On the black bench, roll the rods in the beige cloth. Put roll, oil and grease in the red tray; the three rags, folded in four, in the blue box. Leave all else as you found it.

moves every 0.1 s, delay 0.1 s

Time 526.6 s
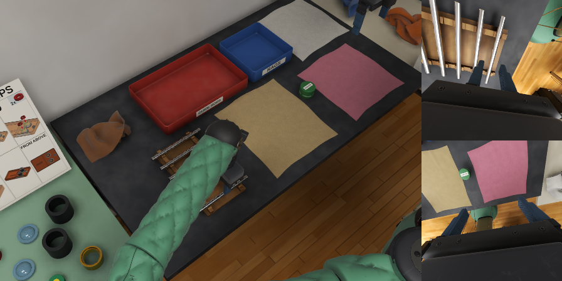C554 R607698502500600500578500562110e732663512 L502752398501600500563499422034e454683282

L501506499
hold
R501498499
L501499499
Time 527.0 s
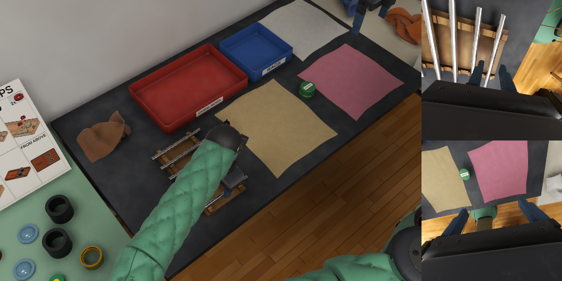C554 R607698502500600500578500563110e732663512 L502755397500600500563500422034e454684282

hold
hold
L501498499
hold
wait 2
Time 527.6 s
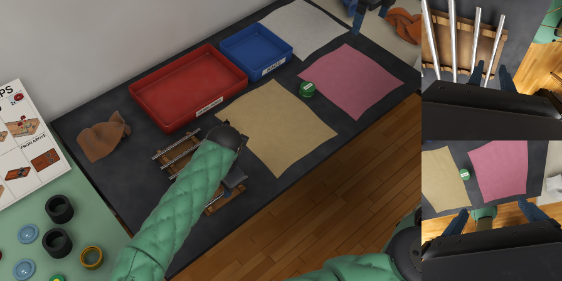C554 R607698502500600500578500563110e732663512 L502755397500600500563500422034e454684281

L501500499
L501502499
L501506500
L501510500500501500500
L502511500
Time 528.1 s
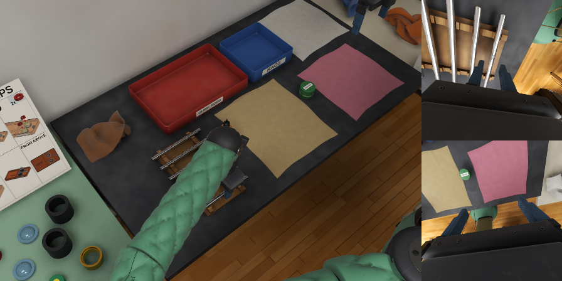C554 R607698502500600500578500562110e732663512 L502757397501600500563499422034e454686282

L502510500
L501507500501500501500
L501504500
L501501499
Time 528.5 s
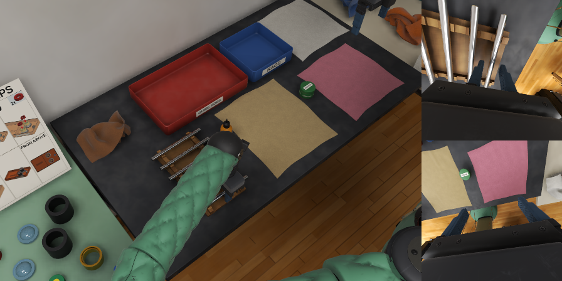C554 R607698502500600500578500563110e732663512 L503761398500600500562500422034e454687283

hold
hold
L500499500500500500466
Le499498507
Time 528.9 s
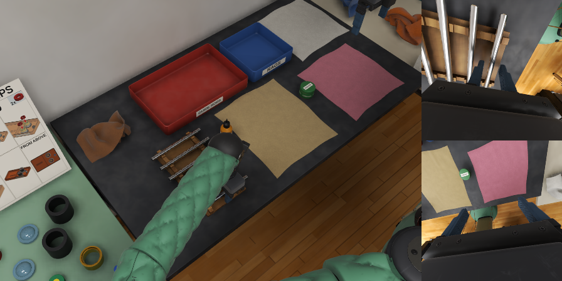C554 R607698502500600500578500562110e732663512 L503762398500600500562501422034e454687283

hold
L501498499
hold
hold
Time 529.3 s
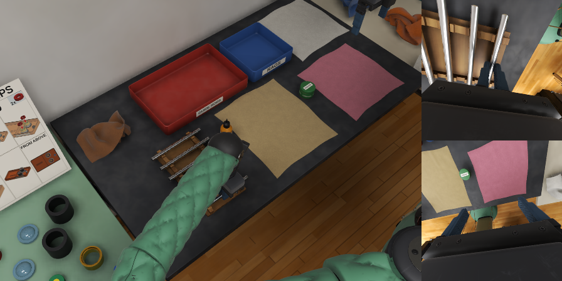C554 R607698502500600500578500562110e732662512 L503762398500600500562501422012e454686283

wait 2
L501496499
L501491499
L502484500
L505479502
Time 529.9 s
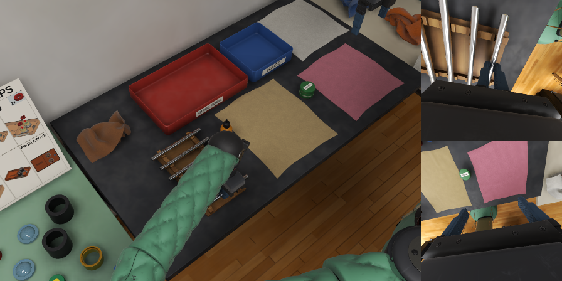C554 R607698502500600500578500562110e732662512 L503760398500600500562500422012e454686283

L516481511
L528488520
L535495526e492502550
L537498528e494502555
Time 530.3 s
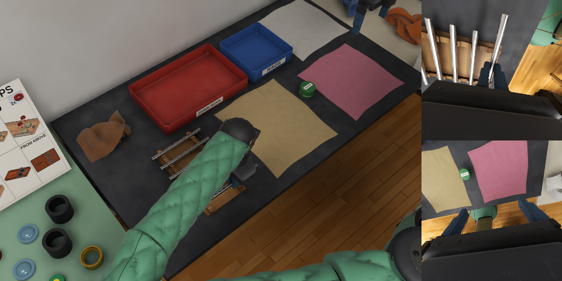C554 R607698502500600500578500562110e732663512 L513754406500600500562501422012e451685297

L538499527e497505556
L539500526e500506558
L538500526e502505557
L538500527500501499500
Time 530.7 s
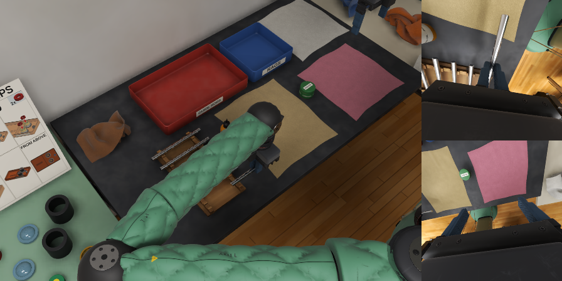C554 R607698502500600500578500563110e732663512 L528754416499600500563500422012e451686314

L538499527
L537500526
L537501526
L537500526e514504553
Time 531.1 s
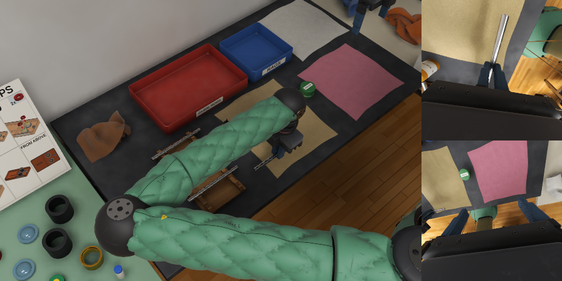C554 R607698502500600500578500563110e732663512 L544755429500600500562500421012e454689339

L538500526
L536501525
L528508518
L517514512
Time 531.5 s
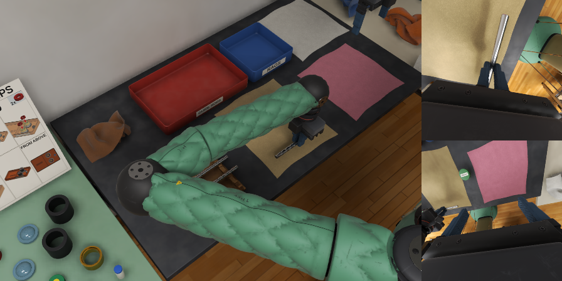C554 R607698502500600500578500563110e731663512 L561757441500600499562500421012e462692364

L507517504501501500500
L502516500
L500510498
L500505498
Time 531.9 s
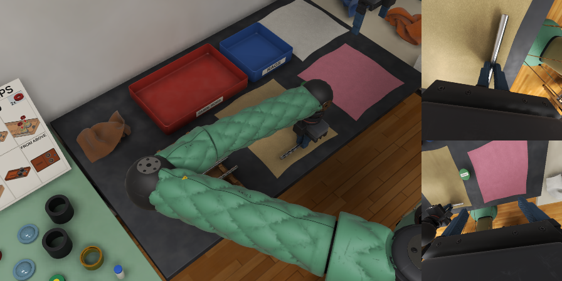C554 R607698502500600500578500563110e731663512 L563764442500600500561500421012e463696367

L500502499
hold
hold
hold
hold
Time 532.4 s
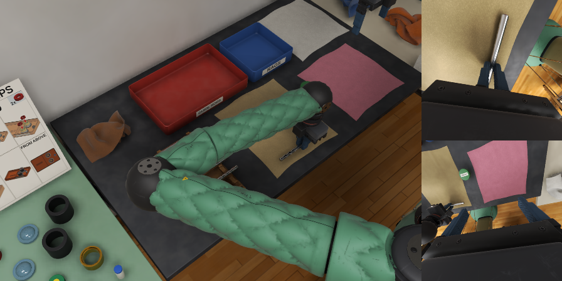C554 R607698502500600500578500562110e732663512 L563765443500600500561500421012e464697367

hold
L500498498
hold
L499498498
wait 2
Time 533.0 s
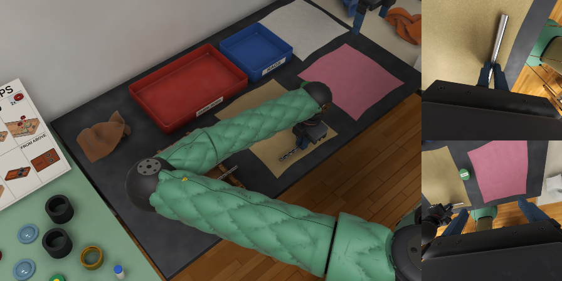C554 R607698502500600500578500563110e731663512 L563765442500600500561500421012e463697366

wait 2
L500499499
L500501499500499500500
L500502499
L500501499
hold
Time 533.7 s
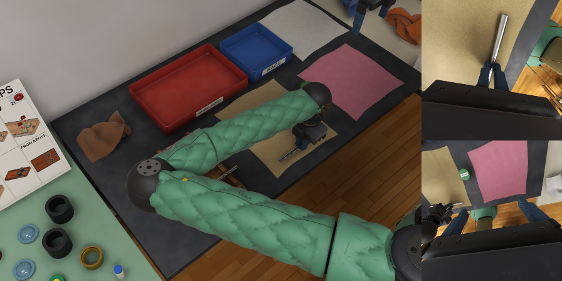C554 R607698502500600500578500562110e731663512 L563766442500600500562500421012e464698366

L500499499
hold
hold
L500500499500500500510
L500500499500500500506
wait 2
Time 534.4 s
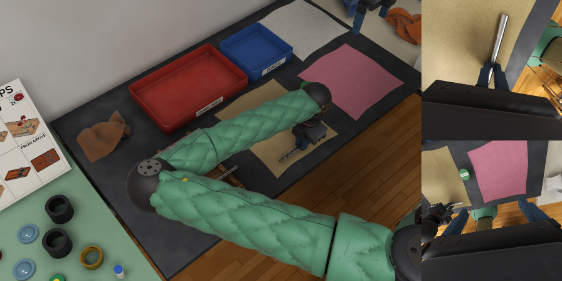C554 R607698502500600500578500563110e731663512 L563767442500600500562500421021e464698366

hold
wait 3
L500496499
L500494499
L500490499
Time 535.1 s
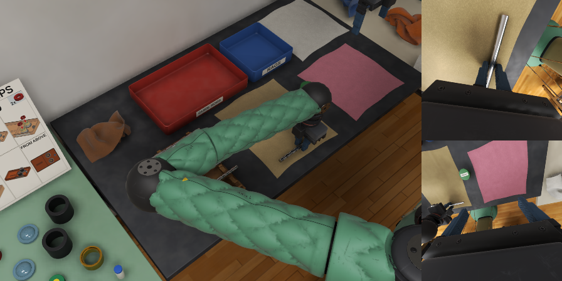C554 R607698502500600500578500563110e731663512 L563766443500600500562500421018e464698366

L500486498
L500484498
L500485499e500492502
L500489499e500493502
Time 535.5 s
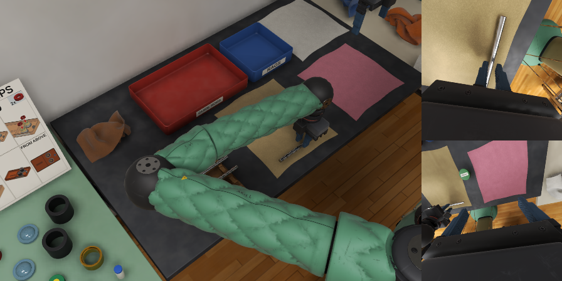C554 R607698502500600500578500562110e731663512 L563761442500600500562500421018e463695366

L500493499
hold
L500498499
hold
hold
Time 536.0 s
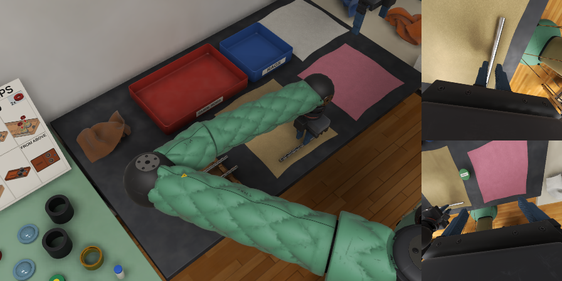C554 R607698502500600500578500562110e731662512 L563758443500600500562500421018e463693367

L496498496500500500515
L490498493
L480498488
L472497483
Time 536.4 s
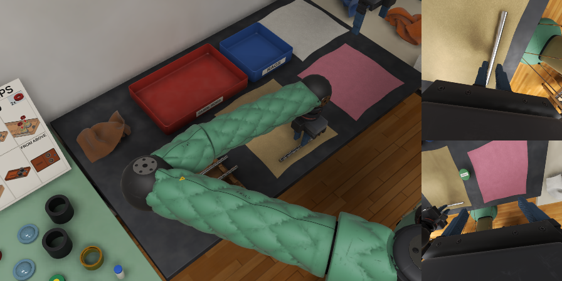C554 R607698502500600500578500563110e731662512 L560758441500600500562500421029e462693364

L465496479
L461496477e486494456
L459496477e486493452
L459496477e489493453
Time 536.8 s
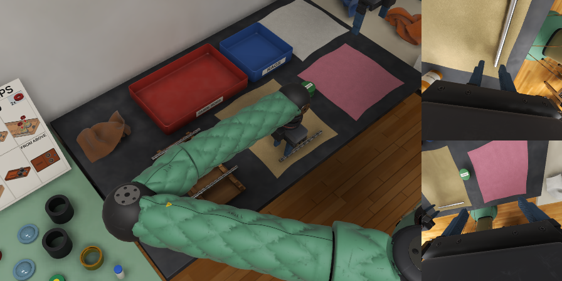C554 R607698502500600500578500563110e731663512 L544757432500600500562500421033e456690347

L459496477
L460497477500499500500
L459496477
L460496477
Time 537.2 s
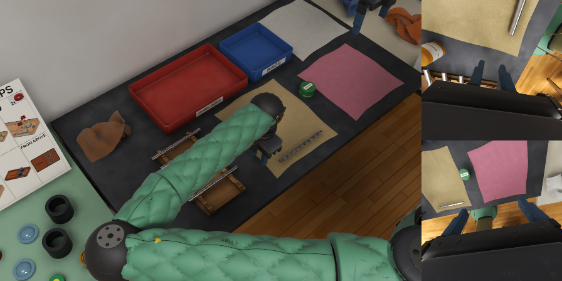C554 R607698502500600500578500562110e732663512 L526756423500600500562500422033e451688324

L460497477e499495457
L459497476e501494458
L460496476e502495458
L462497478e503496463
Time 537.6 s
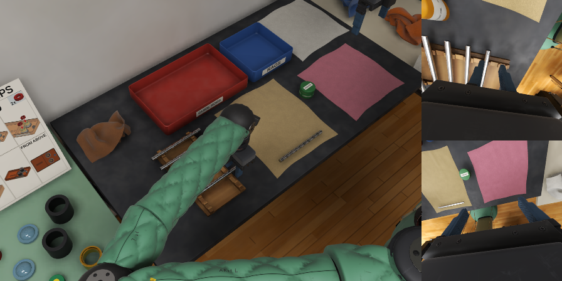C554 R607698502500600500578500563110e732663512 L508755413501600500562500422033e451685303

L469503482
L479511488
L489513494
L498513498
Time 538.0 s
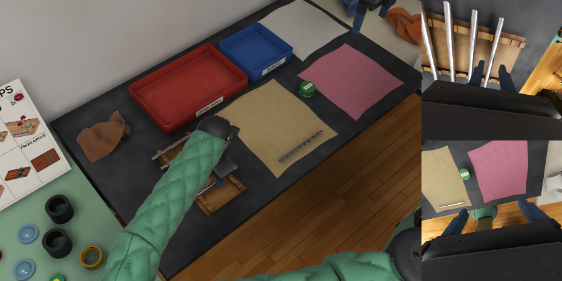C554 R607698502500600500578500562110e732663512 L496758406501600500563500422033e452685289

L501510500
L501505500
L501501499
hold
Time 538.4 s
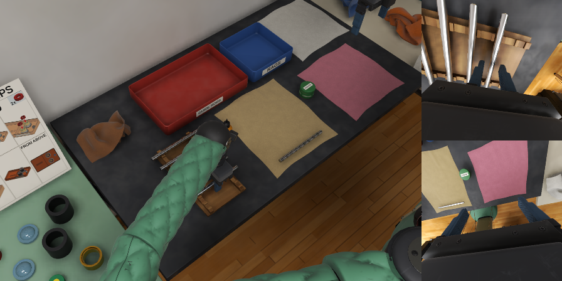C554 R607698502500600500578500563110e731663512 L495762406500600500563500422033e453686289

hold
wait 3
L501499500
hold
L501499500
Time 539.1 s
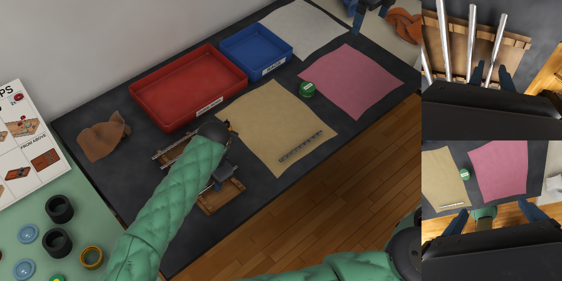C554 R607698502500600500578500562110e732663512 L496762406500600500562500422033e453687289

hold
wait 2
L501498499500499500468
hold
hold
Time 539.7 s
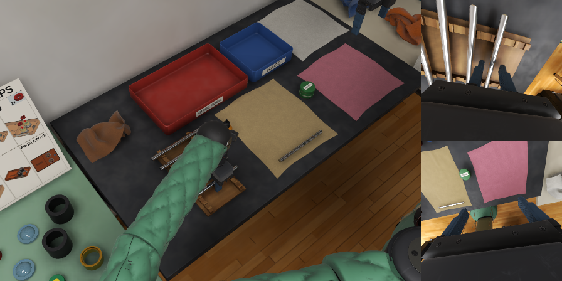C554 R607698502500600500578500562110e732663512 L496762406500600500563500422032e453687289

hold
hold
hold
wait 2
L500495499
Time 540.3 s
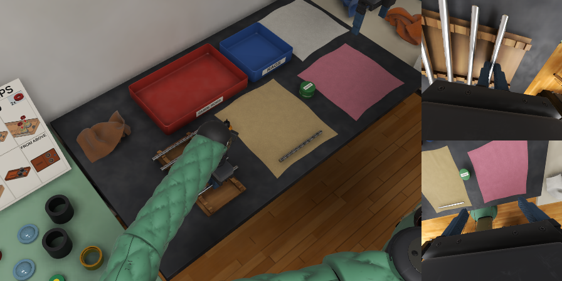C554 R607698502500600500578500562110e732663512 L496762406500600500563500422012e453687289

L501491499
L502484500
L506479503
L519482512
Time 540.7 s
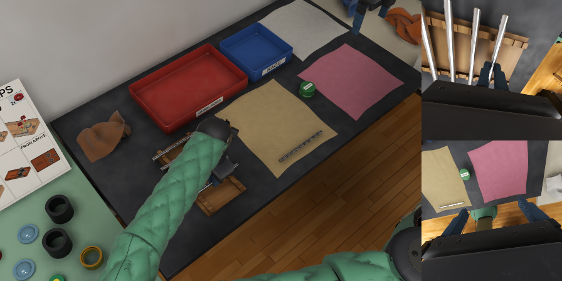C554 R607698502500600500578500562110e732663512 L496758406500600500563500423012e453686289

L533490521e495500542
L540497526500501501500e495501551
L543500527e497505554
L543502526e499506554
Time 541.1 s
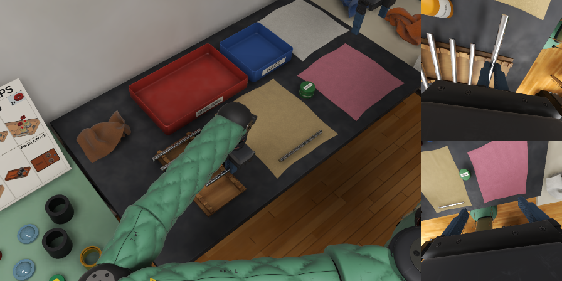C554 R607698502500600500578500562110e732662512 L510754416499600500563500422012e451685303

L543501526
L543501526
L542501526
L542502526e509507555
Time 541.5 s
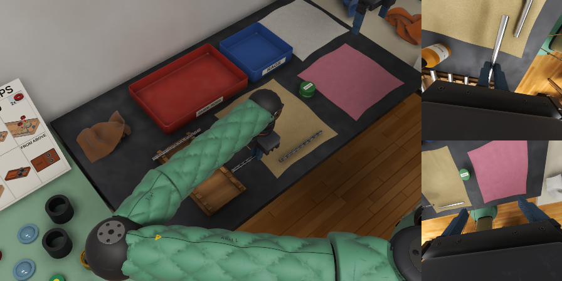C554 R607698502500600500578500563110e732663512 L529756428499600500563500422012e452687326

L542502526e512505556
L541502526
L541502525500501499500
L539504524
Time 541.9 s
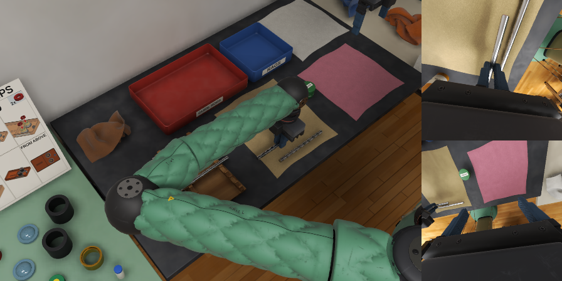C554 R607698502500600500578500562110e732663512 L547757440499600500562500422012e457690350

L534507520
L520513512501500500500
L507516503e505509509
L500513498
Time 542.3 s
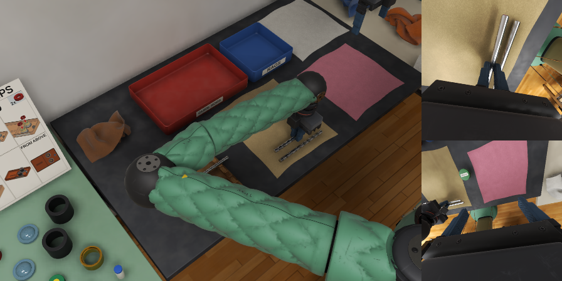C554 R607698502500600500578500563110e731663512 L559763448500600500562500421012e463694367

L499507498
L500504499
hold
L500499499
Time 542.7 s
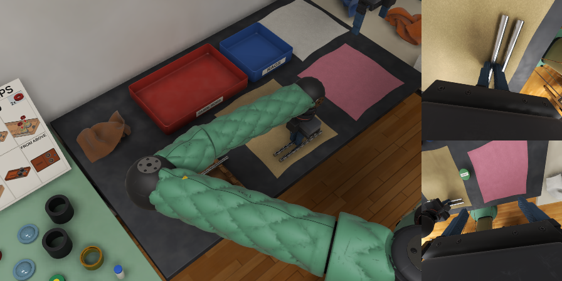C554 R607698502500600500578500562110e732663512 L559766448500600500562500421012e464696367

hold
hold
hold
hold
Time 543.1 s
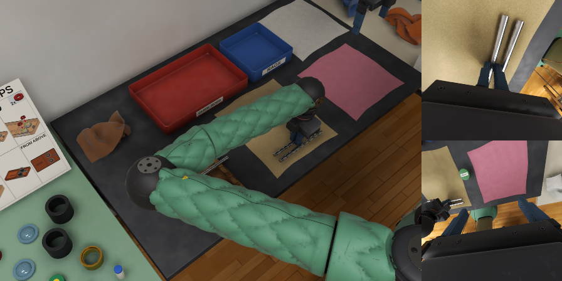C554 R607698502500600500578500562110e731663512 L559766447500600500562500421012e464696367

hold
L499499498
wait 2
L500499498
hold
L500500498500500500510
L500500499500500500506
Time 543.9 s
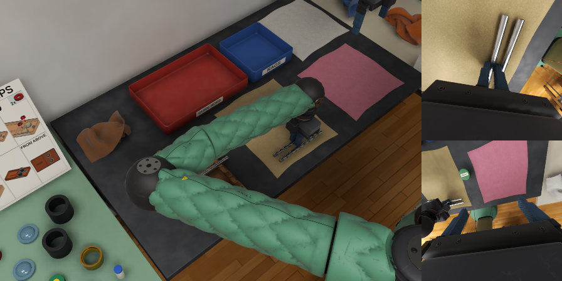C554 R607698502500600500578500562110e731663512 L559766447500600500562500421012e463696366

hold
hold
hold
hold
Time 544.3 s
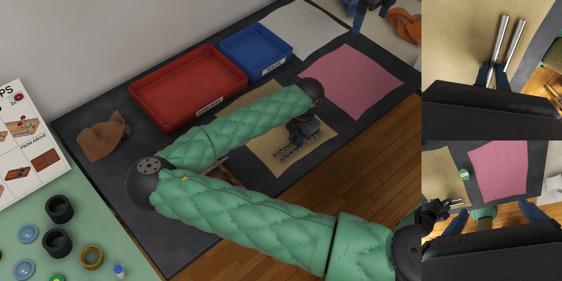C554 R607698502500600500578500563110e731663512 L559767447500600500562500421018e463697367

hold
L500495498
L500492498
L500486499
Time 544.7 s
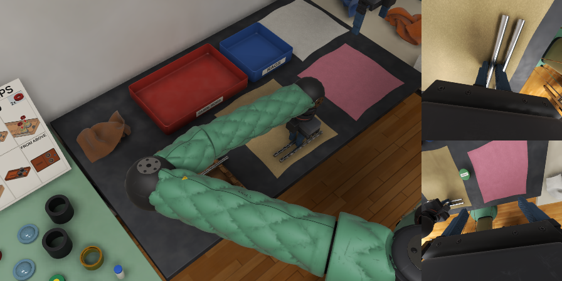C554 R607698502500600500578500563110e731663512 L559765447500600500562500421018e463696366

L500483499
L500487499
hold
hold
